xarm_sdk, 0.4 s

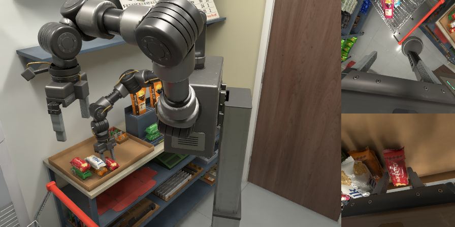R 517 -159 896, -18 10 -98, -47 -88 0, 50. L 296 448 1474, 0 0 -100, 0 -100 0, 110. Base. Camera -71 1017 1822, 19 -87 -45, -98 -21 0
right.set_servo_cartesian([516.9, -159.1, 896.3, -179.8, 12.2, -28.2])
right.set_gripper_position(387)
left.set_servo_cartesian([296.1, 447.6, 1474.2, 180.0, 0.0, 0.0])
left.set_gripper_position(850)
base.move(0.0, 0.0, 0.0)

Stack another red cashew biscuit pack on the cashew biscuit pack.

right.set_servo_cartesian([516.8, -158.8, 931.6, -179.7, 12.1, -28.2])
right.set_gripper_position(196)
left.set_servo_cartesian([296.0, 447.5, 1474.2, 180.0, 0.0, 0.0])
